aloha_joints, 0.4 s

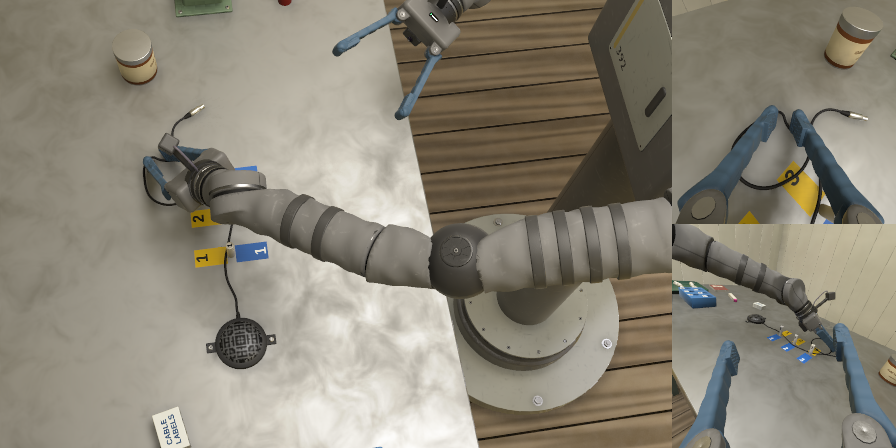R joints 0 61 -32 141 -9 -20 -134, 449 -120 162, 74 67 -7, 64 -67 37, 124. L joints 72 2 -88 36 -82 32 -43, 799 -90 23, 51 -62 -60, -77 -64 0, 18. Camera 646 578 1271, -9 -38 -92, -99 13 4
[1.263, 0.037, -1.532, 0.630, -1.435, 0.555, -0.744, 0.14, -0.007, 1.073, -0.557, 2.457, -0.157, -0.350, -2.347, 1.00]

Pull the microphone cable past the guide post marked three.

[1.286, 0.051, -1.578, 0.673, -1.475, 0.533, -0.621, 0.18, -0.007, 1.073, -0.557, 2.457, -0.157, -0.350, -2.347, 1.00]
